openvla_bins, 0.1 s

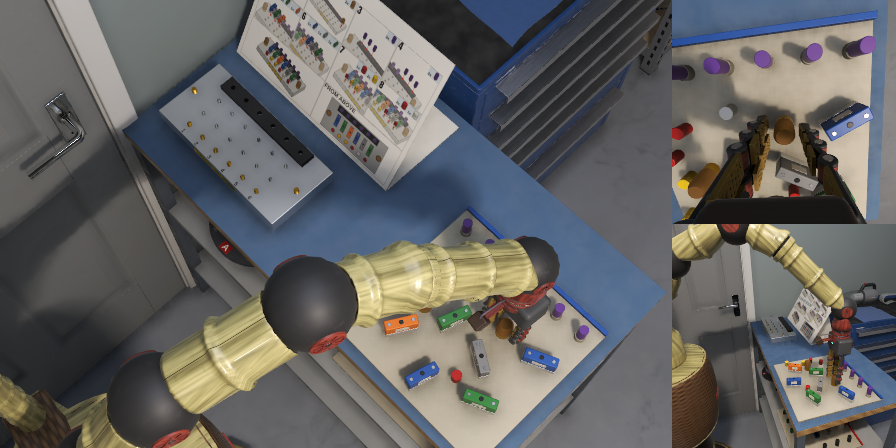R 285 169 1671, 3 40 92, 62 71 -33, 39. Camera 1658, -3 -40 -92

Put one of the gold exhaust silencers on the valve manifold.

128 128 128 128 128 129 0
